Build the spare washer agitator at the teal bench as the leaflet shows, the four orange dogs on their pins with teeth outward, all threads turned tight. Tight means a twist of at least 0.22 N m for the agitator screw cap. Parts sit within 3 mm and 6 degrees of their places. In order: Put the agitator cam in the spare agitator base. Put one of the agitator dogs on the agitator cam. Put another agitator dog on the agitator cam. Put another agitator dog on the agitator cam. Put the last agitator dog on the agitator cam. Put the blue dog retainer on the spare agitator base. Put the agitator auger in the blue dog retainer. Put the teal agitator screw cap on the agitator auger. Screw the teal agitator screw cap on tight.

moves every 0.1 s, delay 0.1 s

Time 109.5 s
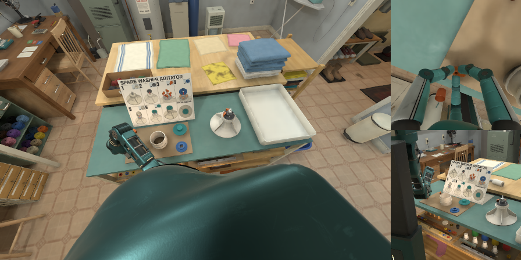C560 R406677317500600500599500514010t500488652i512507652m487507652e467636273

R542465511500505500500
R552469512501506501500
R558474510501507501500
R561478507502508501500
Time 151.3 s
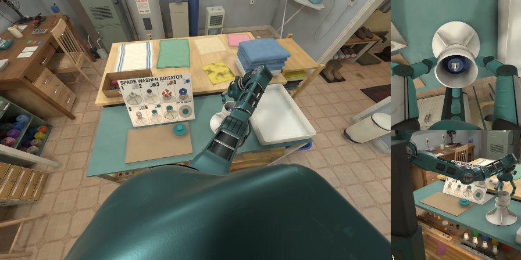C560 R552644373499600498579499439084t500451652i544525652m456525652e533601308

Ri489490499m514485497
R500503500i489490499m513485497
R500504500i489490498m513485497
R500506500i489490498m513485497
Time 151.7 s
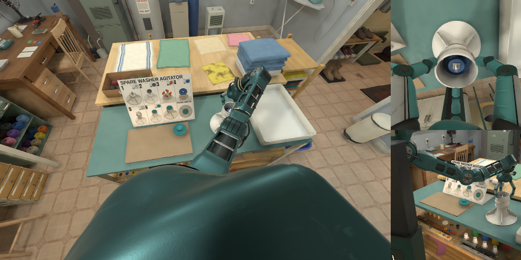C560 R551646373499600498579499439084t500451652i544525652m456525652e532602308

R500505500i489490498m513484497
R500505500t500511498i491492499m512489498
R499504500t500504500i497497500m504495500
Rt500499500i501500500m499500500
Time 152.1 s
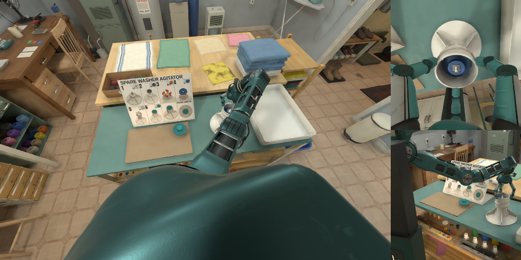C560 R551648373499600498579499439084t500451652i544525652m456525652e532602308

Rt500499500i501501500
R500500500t500498500i502501500m499501500
Rt500498500i502501500m498501500
Rt500494500i504502500m496502500
Rt500492500i505503500m493504500
hold
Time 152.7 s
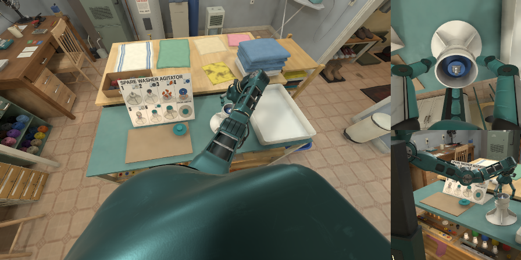C560 R551648373499600498579499439091t500447652i547527653m453527652e532602308

Rm498501500
Rt500499500
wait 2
R500495500
R499489500t500503500i498499500m503498500
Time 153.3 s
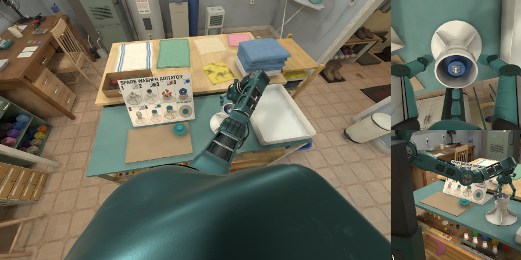C560 R551648373499600498579499439101t500441652i551529653m449530652e532602307

R493484499t500509500i493496500m508496500
R484484496501498499500t500512500i490494500m511494500
R469488490503495499500i490494500m511494500
R457493484506493498500t500510500i490494500m510494500
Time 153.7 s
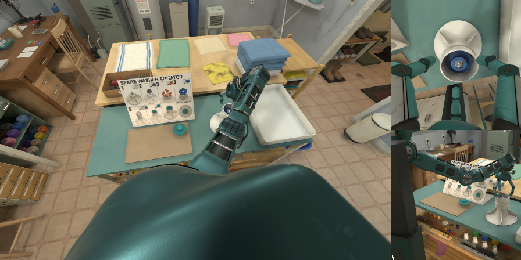C560 R548643372500600499579499439088t500448652i546526653m455526652e531603307

R451498477509492497500t500511500i490494500m510494500
R449501471512491496500t500512500i489494500m510494500
R448504465514489496500t500501500i497498500m502499500
R448507462515488496500t500506499i492495498m508495498
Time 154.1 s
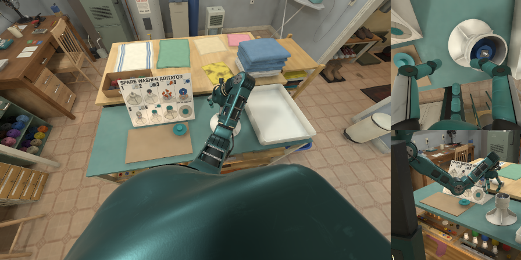C560 R530641364504599512586503449061t500461653i534520653m467519652e520621298

R450509468511488498500t500504500i497498500m503498500
R452511478506487499500t500506499i494497499m506497499
R452514495499486500500t500500501i501500501m499501501
R452517510493485501500t500500501i501500500m499500500
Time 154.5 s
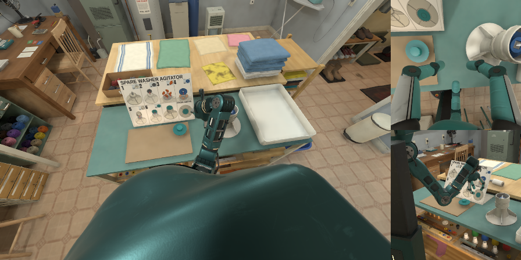C560 R509644352504596529594506465049t500467652i528516652m472516652e508635283

R451520521487486501500m499501501
R449524523483487500500
R452528517484488500500t500501499
R458531509487491500500
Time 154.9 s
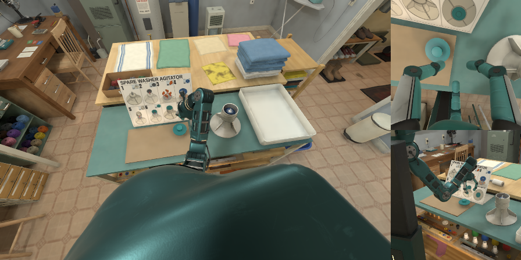C560 R488653357500599513599502484050t500466653i529517652m471517652e499631291

R470531502492494500500
R482529499497496500500
R492523499
R498516499
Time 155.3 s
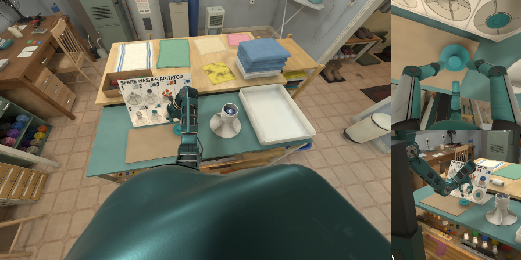C560 R475665359500600500600500494050t500467652i529517652m471517653e494628295

R500508500
hold
hold
hold
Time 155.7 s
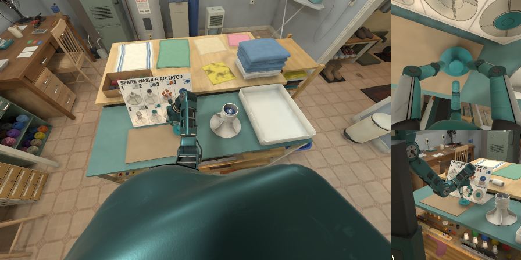C560 R474670359500600500600500494050t500467652i529517652m471517653e493629294

hold
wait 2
R500506500
R500512499
R500516499
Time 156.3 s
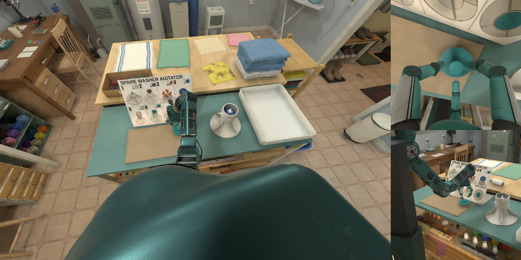C560 R474671359500600500600500494050t500467652i529517652m471517653e493629294

R500515500
R500513500
R500511500
R500507500
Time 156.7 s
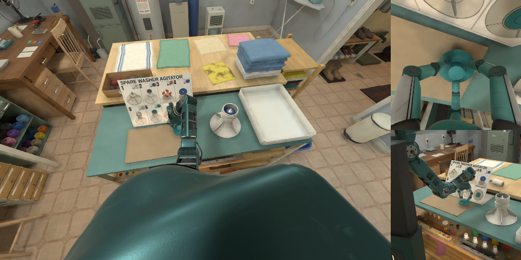C560 R474677359500600500600500494050t500467652i529517652m471517653e493630293

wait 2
Rt500502501i498499501m503498500
Rt500507501i493496501m508496500
Rt500511500i490494500m511494500
Rt500513500i489494500m511494500
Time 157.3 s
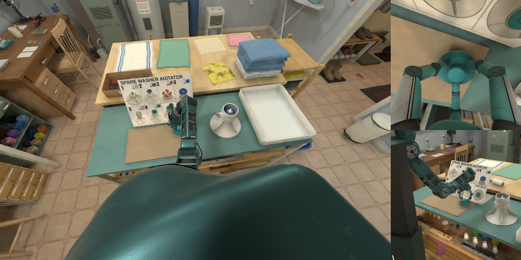C560 R474678359500600500600500494045t500469653i527516653m474515653e493630292

Rt500503498i496498498m504498498
R500500500t500507496i489494494m512493493
Rt500514492i480489488m520488488
Rt500518491i476486486m524486486
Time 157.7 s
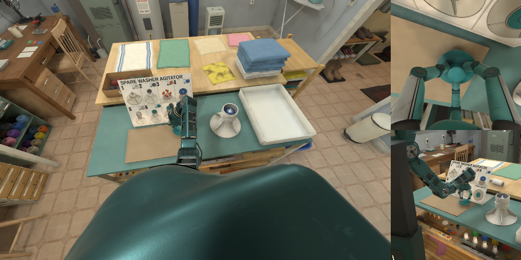C560 R474678359500600500600500494033t500476652i522513653m478513653e493630292

Rt500517492
Rt500514494i480489489m520489489
Rt500512495i482490491m518490491
hold
hold
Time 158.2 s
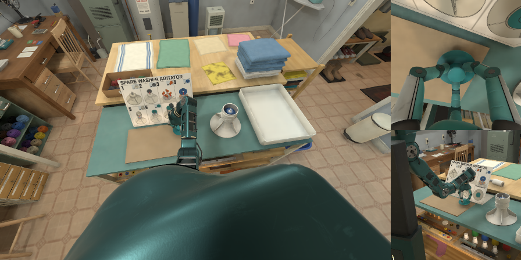C560 R474678359500600500600500494031t500477651i521512652m479512652e493630292

R500494500
R500487500
R502476500
R505467500501501500500
R516458500504502500500
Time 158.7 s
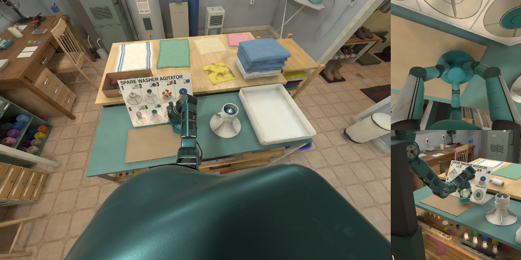C560 R475673359500600500600500494031t500477651i521512652m479512652e493630293

R528454498509504501500t500514494i479488489m521488489
R540457490515506501500t500516492i477487487m523487487
R546463482519507500500t500518491i475486485m525486485
R548469477520508499500i475486485m525486485
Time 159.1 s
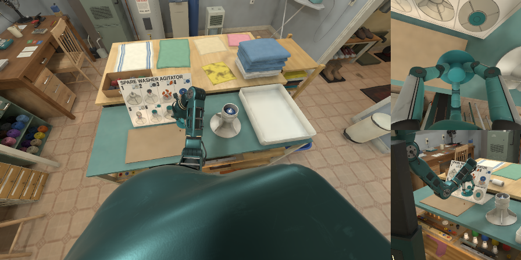C560 R485655358499599514599502489031t500477651i521512652m479512652e498631291

R546473478519508498500i475486485m525486485
R545478488514509498500i475486485
R545481503508509498500
R547484520502509498500
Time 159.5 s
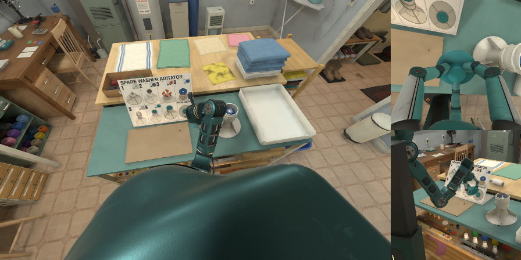C560 R505643351504592539598505479031t500478651i521512652m479512652e505637280

R550486531498508498500
R552487536494507500500
R552488535490507501500
R552490531488506502500
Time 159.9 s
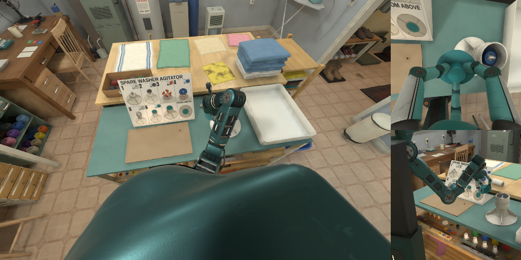C560 R528637363509593535594503466031t500478651i521512652m479512652e519624294

R550493525486506503500
R541496518484505505500
R531498512483503506500
R521501506486501505500
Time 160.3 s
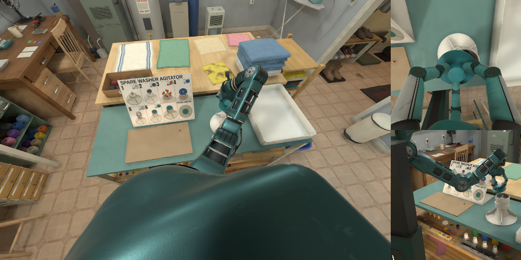C560 R546634372505599513591501459031t500478651i521512652m479512652e531604307

R513504503490501504500
R505507501495501502500
R501507500
R499505500500500500500t500515493i477488487m523488488
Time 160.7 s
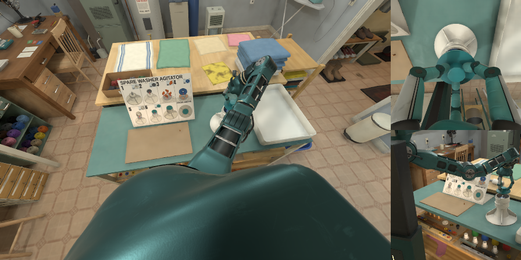C560 R551636373500600500591500458031t500478651i521512652m479512652e534595311

Rt500511495i482490491m518491491
Ri482490491m518491491
R500500500i482490491m518491491
Rt500512495i482490491m518491491
hold
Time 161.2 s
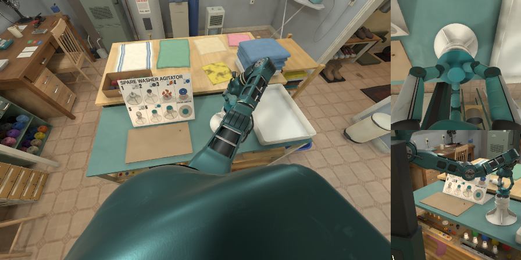C560 R551638373500600500591500458031t500477651i521512652m479512652e534595310

hold
R500500499
hold
R500501498
hold
R499502499500500499500
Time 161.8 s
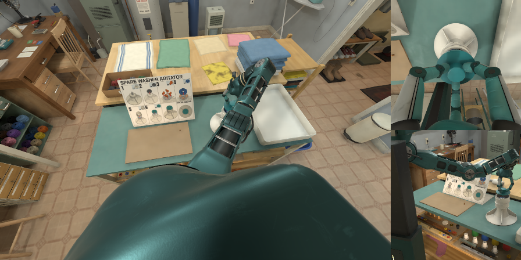C560 R551638373500600500591500458031t500477651i521512652m479512652e534596310

R499503500
R499505500
R500506500
R500506500
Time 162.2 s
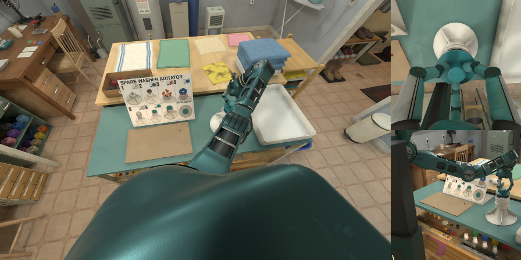C560 R551639373501600500591499458031t500477651i521512652m479512652e534597310

R500505500
R500505500
R500506500
hold
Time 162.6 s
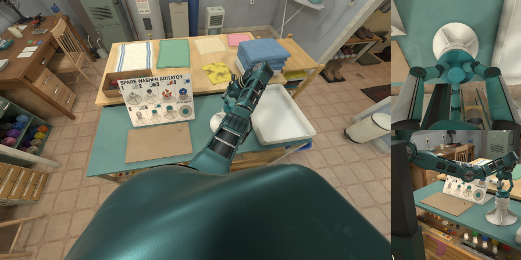C560 R551642373501600500591499458031t500477651i521512652m479512652e533598310

hold
R500500500500518501500m518491491
R500500500500537501500m518491491
R500500500500547500500t500513495i480490490m520490490
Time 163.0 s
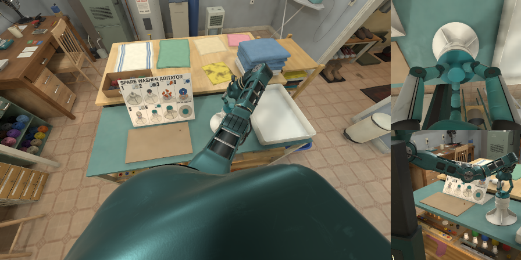C560 R551643373501600500587499450031t500477651i521512652m479512652e533600309

R499500500500547500500t500515494i478488488m522488489
R499500499501547500500t500517492i475487485m525487486
R499500499500547500500t500518491i474486484m526486485
R499500499500547500500i474486485m525487486
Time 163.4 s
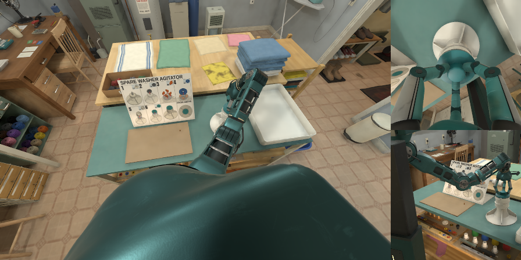C560 R551643373500600500537500407031t500477651i521512652m479512652e528611303

R499500499500543500500t500514494i480489490m520490490
R499499499500528500500t500505498i493496497m507496497
R498498499t500499500i501500500m499500500
R499498499499500499500t500499500
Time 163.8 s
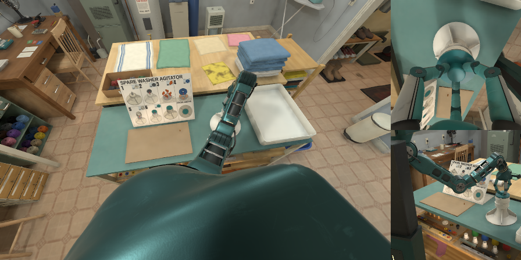C560 R551643372500600501481500402031t500477651i521512652m479512652e523615302

R499498500499496499500t500498500i501501500m498501500
R499498500500494500500t500498500i501501500m498501500
R499499499500494500500t500494500i504503500m495503500
R500500499500494500500t500488500i510506499m490506500
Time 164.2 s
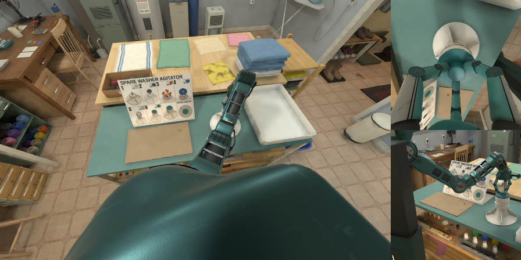C560 R551642373500600500484500401037t500474652i524514652m477513652e523615303

R500500499500494500500t500484501i514508500m486508500
R501500498500495500500t500481500i516509500m484509500
R501500497500495500500t500486500m488507500
R501500496500495500500t500492500i507504500
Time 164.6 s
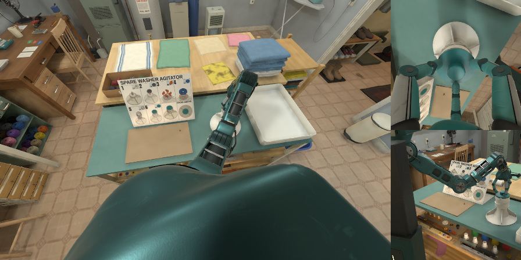C560 R551642372500600500493500400073t500455652i539522652m462522652e523615302

R500500496500494500500
R500500496500494500500
R500500497500495501500
R500500497500495501500
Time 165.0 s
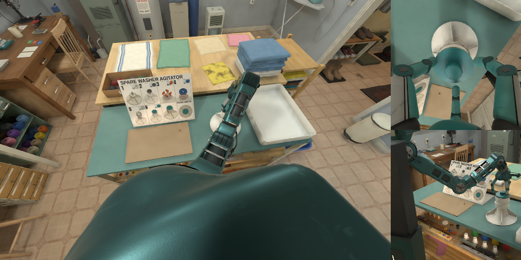C560 R551642371501600500500500400083t500450652i543525652m457525652e524616301

R500500497500494500500
R501500497500495500500
R501500497500495500500
R500501496
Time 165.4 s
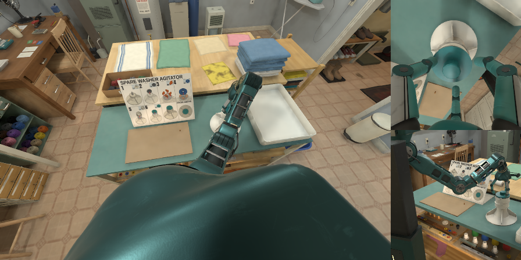C560 R551642369500600500508500400083t500450652i543525652m457525652e525616301

R500502497
R500504498
R500505499
hold
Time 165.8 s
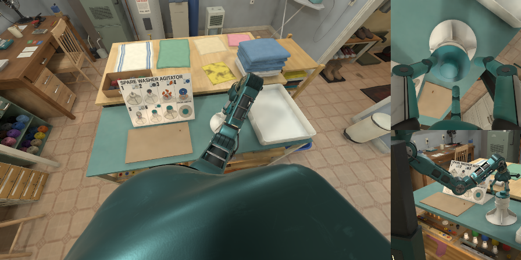C560 R552643368500600501510501401083t500450652i543525652m457525652e525617300

R500503500499500500500
hold
hold
R507503499
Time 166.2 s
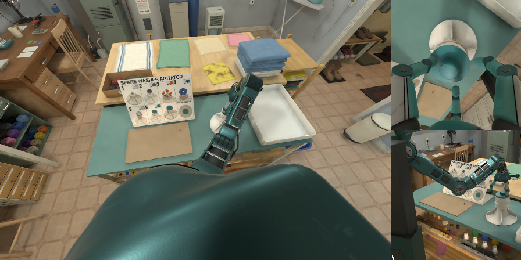C560 R552643369500600501511501401083t500450652i543525652m457525652e525617300

R515503497
R523503490
R525503482
R519503474
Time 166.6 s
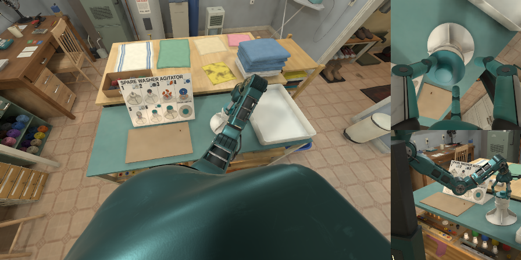C560 R557643367500600501511501401084t500449652i543525652m457525652e528616299

R508503468
R494503468
R482503471
R473502481t500503501
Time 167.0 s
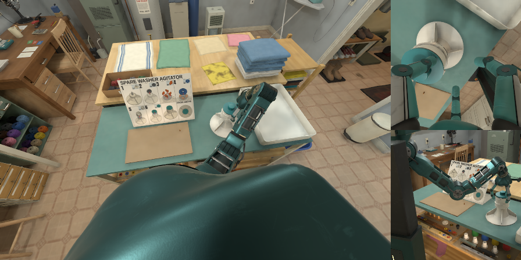C560 R560643356500600502510502401084t500448652i543525652m457525652e529621292

R468502492
R468503506
R471503517
R481503526
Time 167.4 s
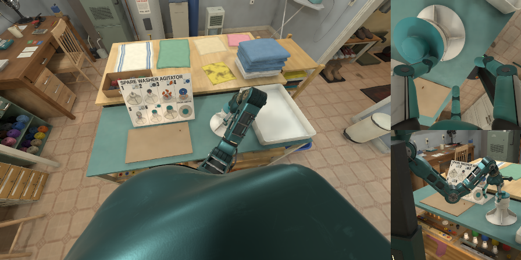C560 R549643352500600502510502401083t500451653i543525652m457525652e523626290

R491503531
R504503531t500499500
R516504528t500497500
R526504519t500496500
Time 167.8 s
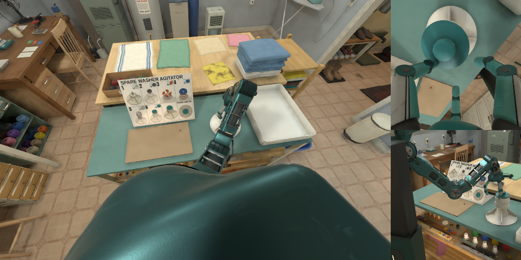C560 R545643363500600501510501401081t500453653i543525652m457525652e522622297

R532503508t500496500
R532503494t500496500
R529503483
R519503473
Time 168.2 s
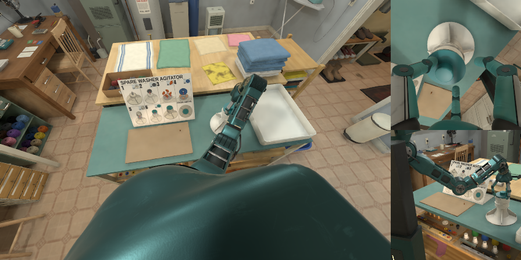C560 R557643367500600501511501401083t500449652i543525652m457525652e528616299

R508503468
R494502468t500502500
R483502472t500503500
R473502481t500504500
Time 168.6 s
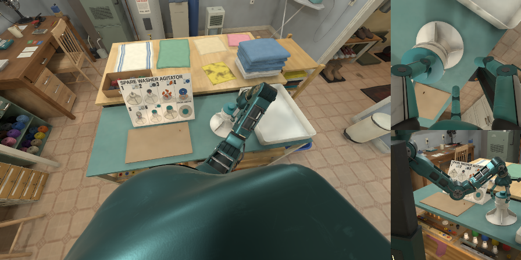C560 R560643356500600501511501401086t500446652i543525652m457525652e529621292

R468502492t500504500
R468502506
R472503517t500502500
R481503526
